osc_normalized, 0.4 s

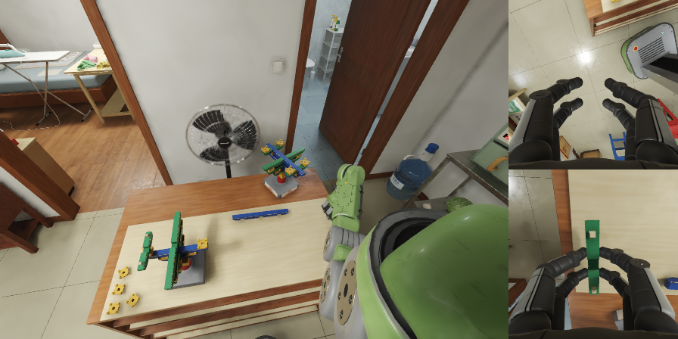R 423 -576 891, 0 0 -100, 20 98 0, 12, tips 18 -14 146, 18 14 146, -18 14 146, -18 -14 146. L 328 497 1046, 0 0 -100, -55 -84 0, 31, tips 18 24 146, 18 -23 146, -18 -24 147, -18 24 146. Base. Head -25 45. Camera 107 -37 1683, 64 -30 -70, -42 -91 0

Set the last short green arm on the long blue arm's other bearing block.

[0.065, 0.569, 0.144, 0.013, 0.002, -0.019, 1.00, 0.000, 0.000, 0.000, 0.000, 0.000, 0.000, 0.000, 0.000, 0.000, 0.000, 0.000, 0.000, 0.000, 0.004, -0.002, 0.000, 0.000, 0.000, 0.50, 0.000, 0.000, 0.000, 0.000, 0.000, 0.000, 0.000, 0.000, 0.000, 0.000, 0.000, 0.000, 0.000, 0.000, 0.000, 0.000, 0.000]
